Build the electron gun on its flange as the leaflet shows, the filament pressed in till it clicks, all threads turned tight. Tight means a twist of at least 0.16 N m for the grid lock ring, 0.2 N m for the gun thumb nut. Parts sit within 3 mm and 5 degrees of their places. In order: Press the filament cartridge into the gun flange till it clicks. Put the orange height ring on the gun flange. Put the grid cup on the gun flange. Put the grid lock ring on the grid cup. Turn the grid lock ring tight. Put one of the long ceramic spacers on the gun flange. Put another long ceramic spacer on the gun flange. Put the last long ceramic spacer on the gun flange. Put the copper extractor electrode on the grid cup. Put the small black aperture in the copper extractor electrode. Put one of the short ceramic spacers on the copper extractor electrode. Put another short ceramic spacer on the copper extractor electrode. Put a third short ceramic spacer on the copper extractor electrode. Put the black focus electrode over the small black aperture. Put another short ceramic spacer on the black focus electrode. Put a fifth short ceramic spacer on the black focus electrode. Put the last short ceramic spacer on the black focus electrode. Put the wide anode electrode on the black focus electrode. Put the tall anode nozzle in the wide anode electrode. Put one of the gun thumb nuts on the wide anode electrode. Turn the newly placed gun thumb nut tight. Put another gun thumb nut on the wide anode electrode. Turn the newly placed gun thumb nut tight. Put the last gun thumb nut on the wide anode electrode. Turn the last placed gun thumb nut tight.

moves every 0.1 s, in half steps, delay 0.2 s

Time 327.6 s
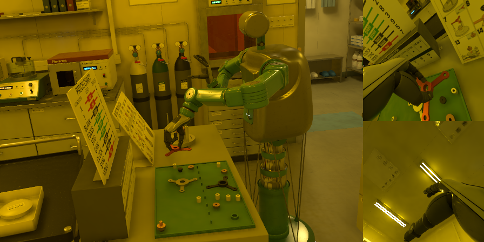C518 R509584756407463494537407502096t515488623i521606624m504606625e565605826 L483638613500600500590500544014t515473624i516432625m507455563e557580574

L505468603501530498500
L504468602501532498500
L502468604502530501500e454482543
L505468603502530501500e454480545
L505468603500530500500e453480550
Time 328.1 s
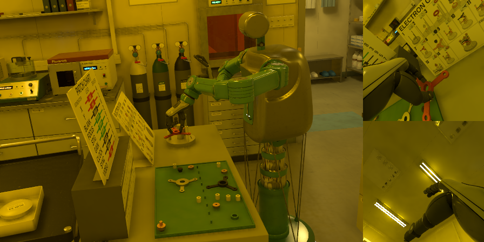C518 R509584756407463494537407502096t515488623i521606624m504606625e565605826 L484630640500600499599500517014t516473624i516432625m507455563e545577583

L504470602500530500500e455486551
L502474604501530498500e457488555
L506480606501530498500e459488559
L506484606502530501500e460490567
L506492606502530501500e464496566
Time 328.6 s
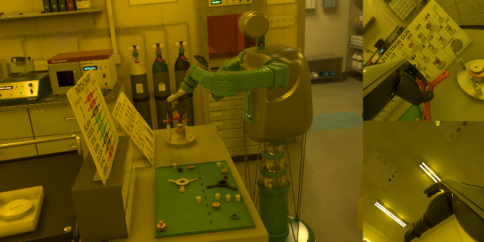C518 R509584756407463494537407502096t515488623i521606624m504606625e565605826 L485623668501600499599499489014t516473624i516432625m507455563e533572598

L505500598500528500500e468498566
L503504586500524500500
L503504564502518501500
L503502538502512501500
L500500516
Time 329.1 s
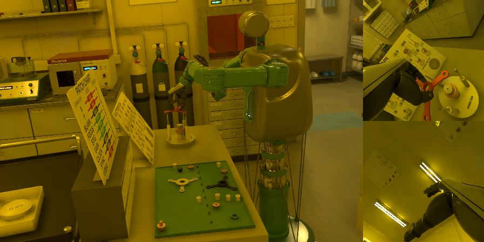C518 R509584756407463494537407502096t515488623i521606624m504606625e565605826 L486622694500600499594499465014t516473624i516432625m507455563e525572614

L501500506
hold
hold
L501500498
L501500498499498502500
L501500498
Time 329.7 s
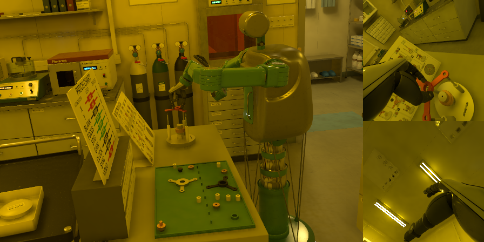C518 R509584756407463494536407502096t515488623i521606624m504606625e565605826 L486622697500600500592500461014t516473624i516432625m507455563e525573616

L501500498499498502500
L502502497499498502500
L503504500497498500500
L503510500497498500500
L500514500
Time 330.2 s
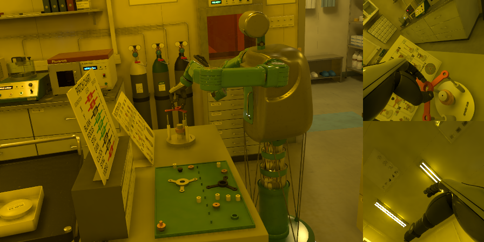C518 R509584756407463494536407502096t515488623i521606624m504606625e565605826 L486623697499600499593501463014t516473624i516432625m507455563e524573616

L500516500
L500514500
hold
L500502500
hold
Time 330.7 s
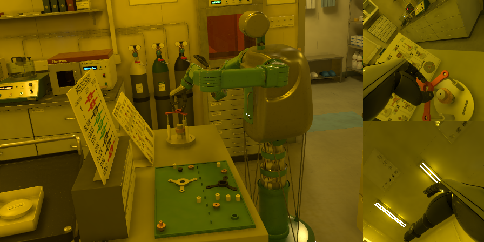C518 R509584756407463494536407502096t515488623i521606624m504606625e565605826 L487626697499600498593500464014t516473624i516432625m507455563e524575617

hold
L500506500
L500512500
L500514500
L500510500
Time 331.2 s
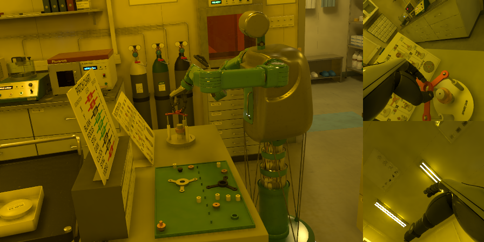C518 R509584756407463494536407502096t515488623i521606624m504606625e565605826 L487628697499600498593500464014t516473624i516432625m507455563e524576617

L502506501
hold
hold
hold
L500514500
L498530499
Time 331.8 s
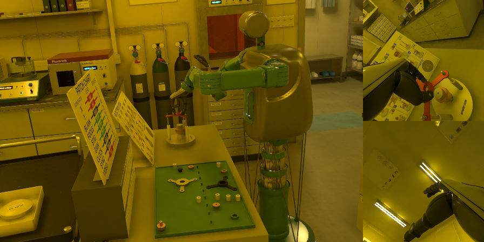C518 R509584756407463494536407502096t515488623i521606624m504606625e565605826 L487630697499600498593500464014t516473624i516432625m507455563e524577617

L500542500e499518502
L500546500e500520500
L500538500e500520500
L500524500502500501500e500514500
L500512500
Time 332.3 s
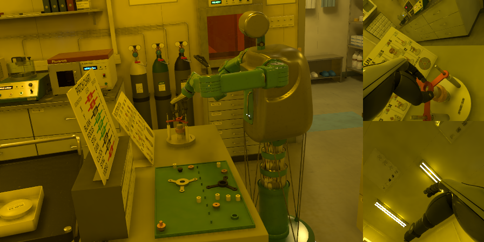C518 R509584756407463494536407502096t515488623i521606624m504606625e565605826 L487639697499600498593500464014t516473624i516432625m507455563e524582617

hold
hold
Lt501488497i501513497
L500500500500502500500t500496499i500504499
Lt500501500i500499500
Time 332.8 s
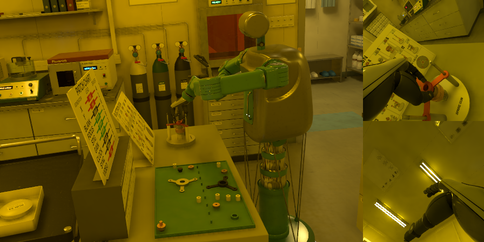C518 R509584756407463494537407502096t515488623i521606624m504606625e565605826 L487641697498600498593501464015t516473624i516432625m507455563e524583617

L500496500500500500500t500501500
L500484500t500502500i500499500
L500464500t500502500i500498500
L501436498t500504500i500496500m500500501
L502414491t500505500m500501505
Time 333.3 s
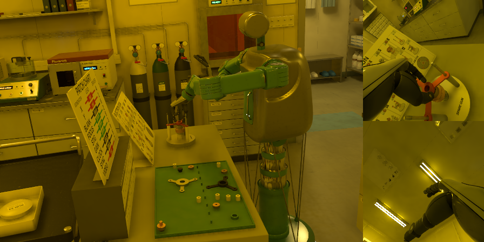C518 R509584756407463494536407502096t515488623i521606624m504606625e565605826 L486638697498600498593501463018t516476624i516430625m507455563e524581617

L499414469500498500500m500502507e512450471
L499432443m500501507e522456453
L499472420498496499500m499500506
L497512406501492498500
L498536402501490498500i499499500m500500503
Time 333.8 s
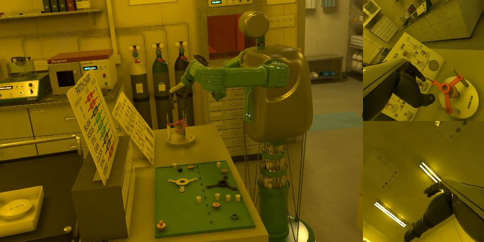C518 R509584756407463494537407502096t515488623i521606624m504606625e565605826 L486621683498600498594501466024t516480624i516426625m506457572e528571607

L498542402500492500500
L499544405498492499500m500500501e549520432
L499544405501492498500e554518435
L499546405501492498500e556520442
L499546405500490500500
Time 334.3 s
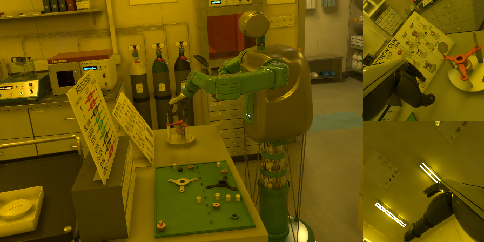C518 R509584756407463494536407502096t515488623i521606624m504606625e565605826 L486631660499600499596501472024t516480624i515425625m506457574e541577587

L499544405500490500500
L499544405500492500500
L497544404501492498500
L497544404501492498500
L499544405500492500500
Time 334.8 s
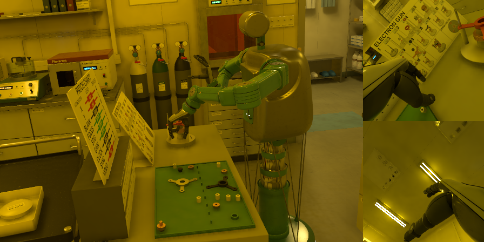C518 R509584756407463494536407502096t515488623i521606624m504606625e565605826 L486643634499600500598501480025t516480624i515425625m506457574e557583574

L499544408500492500500e543502478
L498540412500492500500
L498534422500492500500
L501526444
L499516466500496500500
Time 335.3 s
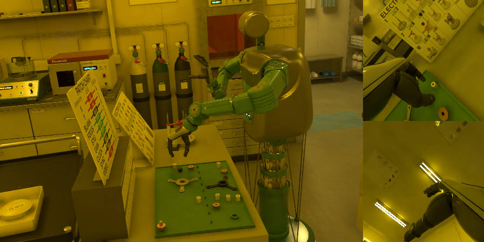C518 R509584756407463494536407502096t515488623i521606624m504606625e565605826 L485654611500600500599500487025t516480624i515425625m506457574e568585569

L500506484
hold
L500500500
hold
L499502502t499498500i500503500
L500510503t500499500i501502500
L500518503t500493499i501508499m500500498
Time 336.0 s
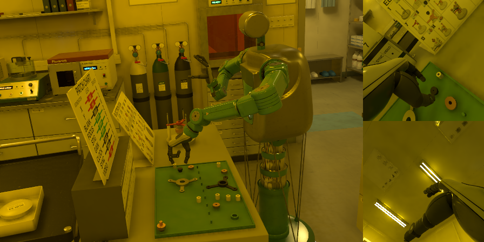C518 R509584756407463494537407502096t515488623i521606624m504606625e565605826 L485656606500600500599500489024t516480624i515426625m506457574e570585568

L500528500t500497501i500503500m500499500
L500534500t500495500i500505499m500500499
L500528500t499501501i499499501m500500501
L500518500t500497499i500504499
Lt500502500i500499500
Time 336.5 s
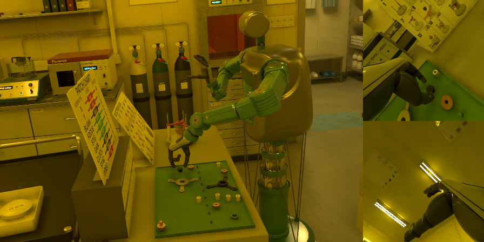C518 R509584756407463494536407502096t515488623i521606624m504606625e565605826 L485662606500600500599500489016t516475624i516431625m506456573e568588569

L500502500i500499500
hold
hold
Lt500496500i500504500
hold
Li500504500
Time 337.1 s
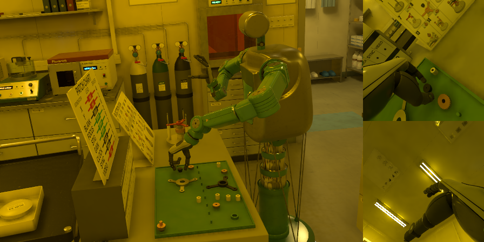C518 R509584756407463494537407502096t515488623i521606624m504606625e565605826 L485664606500600500599500489018t515476624i515430625m506457574e568588569

Lt500497500i500504500
Lt500497500i500504500
Li500504500
Lt500497500i500504500
Lt499502500i500505500
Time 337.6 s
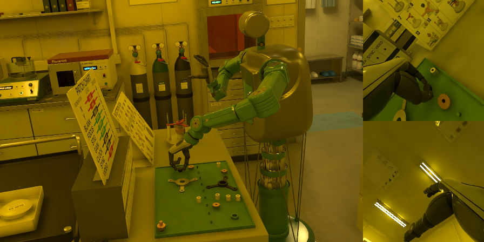C518 R509584756407463494537407502096t515488623i521606624m504606625e565605826 L485664606500600500599500489009t516471624i516437625m506457574e568588569

Lt500498499i500502499
L500498500t500493499i501506498m500500498
L502486501t501487497i501509497m500500497
L501468508m500500497
L500452536500502500500t501488497i502511497m500500497
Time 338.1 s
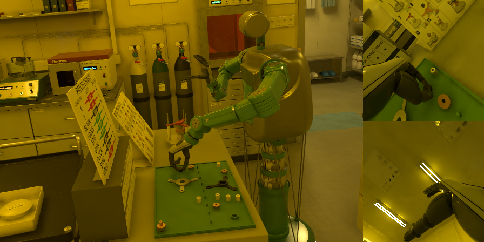C518 R509584756407463494536407502096t515488623i521606624m504606625e565605826 L485663606500600500599500489008t515470624i516439625m506456573e568588569

L500446564m500500497
L498444583498502499500m500500497e467484512
L499446588498502499500m500500497e457482519
L501446590500502500500e454484523
L502446591500504500500m500500497e452486526
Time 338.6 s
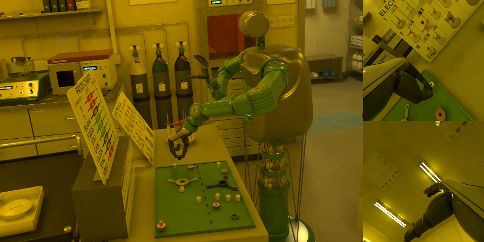C518 R509584756407463494537407502096t515488623i521606624m504606625e565605826 L485650620500600500599500488007t515469624i516439625m506456568e562584571

L501446590e447484532
L501446590501502498500m500500497e445482538
L501446590501502498500e444478542
L501448590500504500500e442476551
L501448590m500499499e444476555
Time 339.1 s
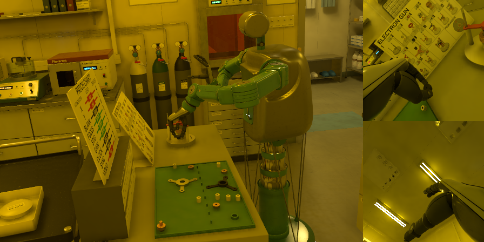C518 R509584756407463494537407502096t515488623i521606624m504606625e565605826 L486635647500600500599500485007t515469624i516439625m506456564e548579580

L502450591500504500500e446474559
L501456595e445474566
L500464597500502500500e447478573
L500472600500502500500e450482583
L502482601502504501500e456486585
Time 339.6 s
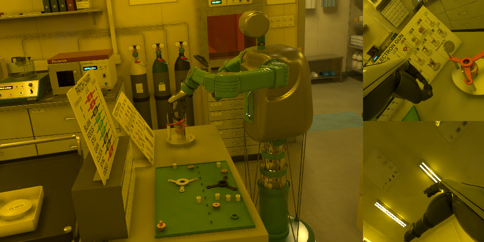C518 R509584756407463494536407502096t515488623i521606624m504606625e565605826 L486623669500600500598500483007t515469624i516439625m506455563e533573597

L501496595
L500502581
L500504558500502500500
L502504537
L500502516
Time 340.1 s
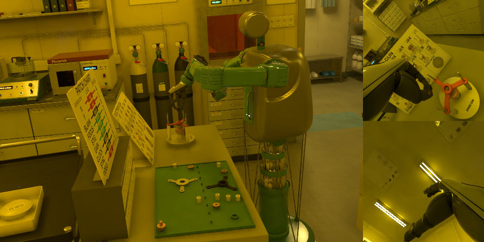C518 R509584756407463494536407502096t515488623i521606624m504606625e565605826 L486621695500600500598500480007t515469624i516439625m506455563e524571617

hold
hold
hold
L500516500500500503500
L500534500499500504500t502489497
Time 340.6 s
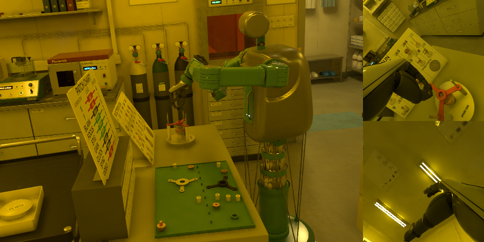C518 R509584756407463494537407502096t515488623i521606624m504606625e565605826 L486621697500600500598500480007t515469624i516439625m506455563e524572619

L500556500
L502566501e498530503
L500556500
L500538500
L500526500
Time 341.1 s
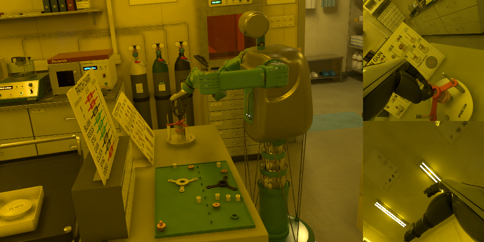C518 R509584756407463494536407502096t515488623i521606624m504606625e565605826 L486634697498600499598502480007t516469624i516439625m506455563e523578620

L500518500
hold
hold
hold
L500502500
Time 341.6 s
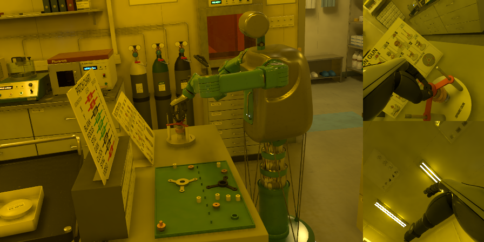C518 R509584756407463494537407502096t515488623i521606624m504606625e565605826 L486638697498600499598502480007t516469624i516439625m506455563e523581620

L500504500
L500504500
hold
hold
Lt501494498i501506498
Lt500501500i500501500
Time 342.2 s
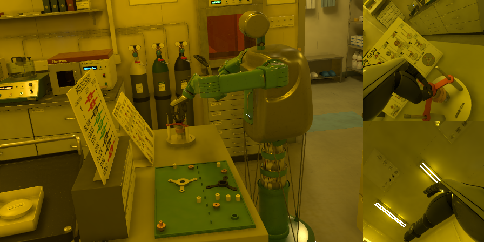C518 R509584756407463494536407502096t515488623i521606624m504606625e565605826 L486639697498600499598502480008t516470624i516439626m506455563e523581620

Li500499500
L500498500t500501500i500498500
L500484500t500502500i500498500
L500462500t500503500i500497500
L501434498t500505500i500494500m500502503
L499412492t500503500m500502505e505448491
L497416465500498500500i499497500m500502507e513450467
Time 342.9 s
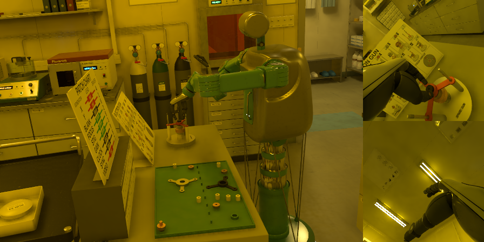C518 R509584756407463494536407502096t515488623i521606624m504606625e565605826 L486634697498600500598502480013t516473624i516435626m506455563e523577619

L494438437500496500500m500500506e522468443
L493484415503494500500m500499506e528496428
L492524407504492498500e535514420
L491546404504490498500
L491552404506490499500
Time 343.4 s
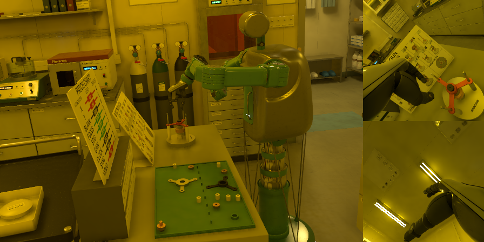C518 R509584756407463494537407502096t515488623i521606624m504606625e565605826 L485620682498600501599502483017t516475624i515431626m507457572e530572604

L493554405506490499500
L493552405504492498500
L492552407504492498500
L490552406504490498500e555522446
L491552404504490498500e553512452
